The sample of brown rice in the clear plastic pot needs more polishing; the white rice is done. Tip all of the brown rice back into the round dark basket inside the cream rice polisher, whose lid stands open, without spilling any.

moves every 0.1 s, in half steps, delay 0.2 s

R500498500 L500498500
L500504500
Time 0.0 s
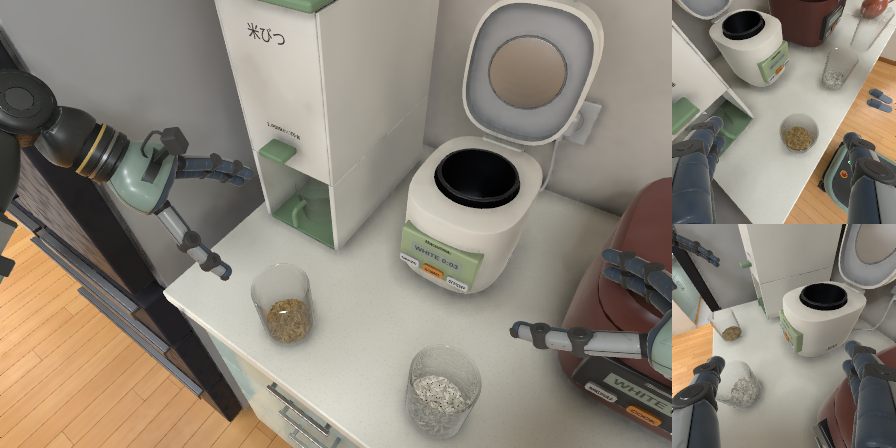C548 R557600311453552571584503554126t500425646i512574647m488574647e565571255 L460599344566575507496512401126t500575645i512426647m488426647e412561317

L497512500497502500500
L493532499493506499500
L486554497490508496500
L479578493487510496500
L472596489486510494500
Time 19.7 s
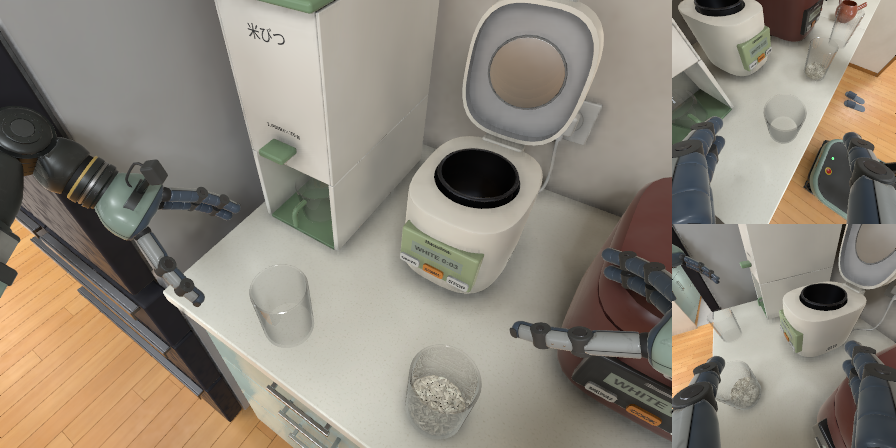C548 R557600311453552571584503554126t500425646i512574647m488574647e565571255 L451610341570571491488500401126t500575646i512426646m488426646e404572322

hold
hold
hold
hold
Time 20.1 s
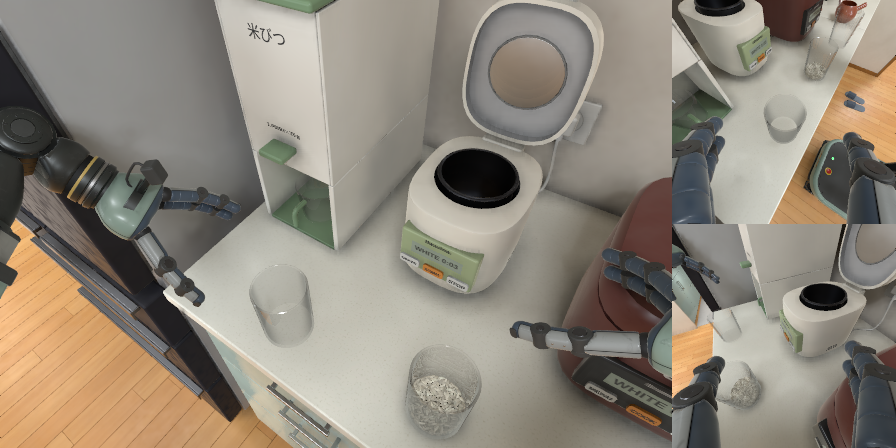C548 R557600311453552571584503554126t500425646i512574647m488574647e565571255 L451610341570571491488500401126t500575646i512426646m488426646e404572322

hold
hold
hold
hold
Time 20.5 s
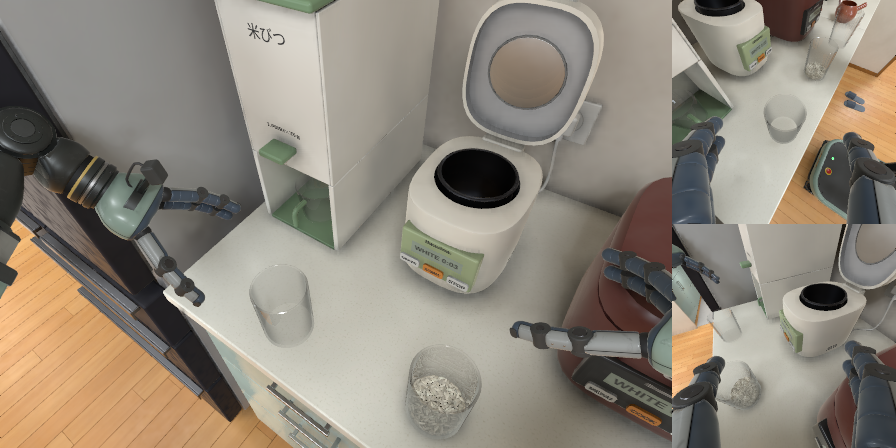C548 R557600311453552571584503554126t500425646i512574647m488574647e565571255 L451610341570571491488500401126t500575646i512426646m488426646e404572322

done
